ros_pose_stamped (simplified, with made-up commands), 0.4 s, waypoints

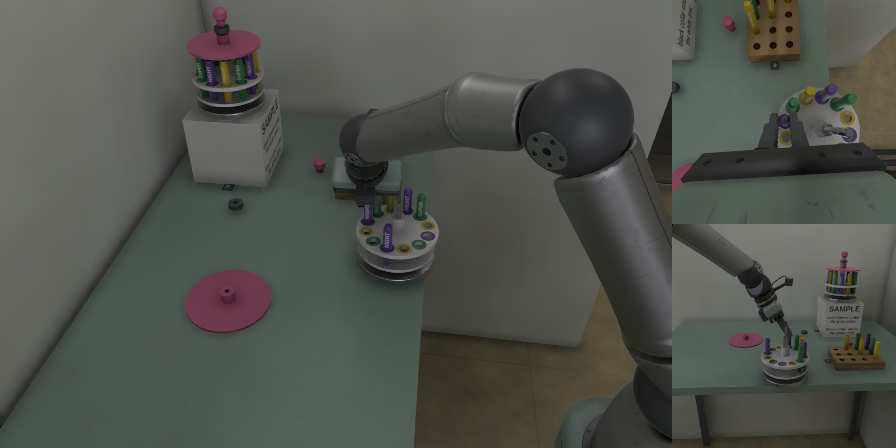R 466 -384 128, 2 -52 -85, -100 -4 0, 15. Base. Camera 378 486 767, 13 -77 -62, -99 -15 -2
pose: {position: {x: 0.4657, y: -0.3836, z: 0.1285}, orientation: {x: 0.694, y: -0.667, z: 0.196, w: 0.187}}
gripper: {position: 0.0151}
base: {forward: 0.0000, left: 0.0000, turn_left: 0.000}

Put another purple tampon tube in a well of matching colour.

pose: {position: {x: 0.4656, y: -0.3836, z: 0.1245}, orientation: {x: 0.694, y: -0.667, z: 0.196, w: 0.186}}
gripper: {position: 0.0138}
